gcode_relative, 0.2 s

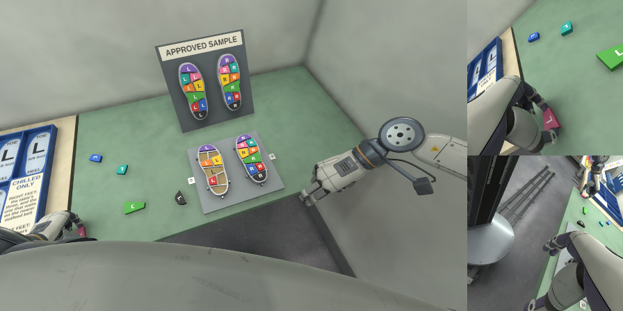R 365 -188 107, 0 1 -100, -49 87 1, 86, tips 15 -4 124, 24 98 126, 6 98 126, -10 40 66, -22 39 60. L 173 465 15, 0 0 -100, -87 -50 0, 17, tips 15 -23 124, 15 -67 125, 7 -44 72, -10 -41 63, -21 -39 57. Base. Head 10 57. Camera 119 12 625, 53 9 -84, 17 -99 0

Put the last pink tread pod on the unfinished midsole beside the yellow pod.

T1 G91 G1 X0.0 Y0.0 Z0.0 A0.0 B0.0 C0.0 S86.6
T2 G91 G1 X0.0 Y0.0 Z0.0 A0.0 B0.0 C0.0 S2.0
T2 M100 (middle) 0.0 0.0 -1.3
T2 M100 (ring) 0.0 0.0 -1.6
T2 M100 (little) 0.0 -1.0 -1.8
